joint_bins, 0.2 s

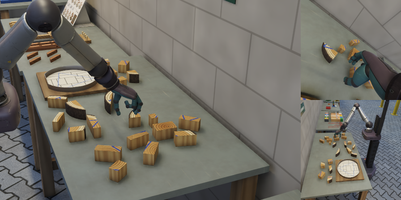R joints 42 49 50 113 -112 30 92, 560 -9 118, 0 0 -100, 100 -7 0, 52, tips 15 15 124, 24 81 125, 6 81 125, -10 40 66, -21 39 59. Torso joints 767. Base. Camera 128 -1443 892, 31 84 -44, 94 -34 1

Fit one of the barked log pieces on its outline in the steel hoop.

102 144 125 107 132 143 133 149 128 128 128 128 128 128 128 128 128 127 128 129 128 128 128 128 128 128 128
